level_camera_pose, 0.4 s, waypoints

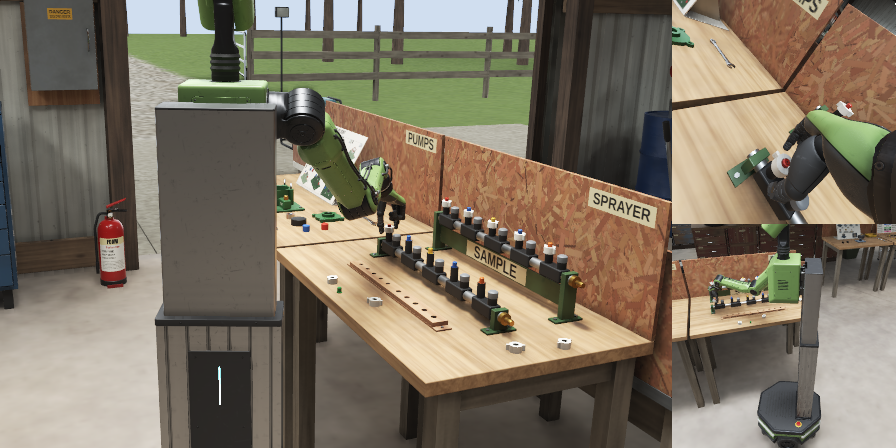R 176 642 2308, 0 100 0, 66 0 75, 35, tips 15 12 124, 15 81 125, 6 43 74, -10 41 66. Base. Camera 743, 0 27 96, 100 -2 0
R544661827500600500566500575035t500500500i500500500m500500500r500500500 B500500500

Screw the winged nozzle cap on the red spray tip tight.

R543660820500600500570500572035r500500499
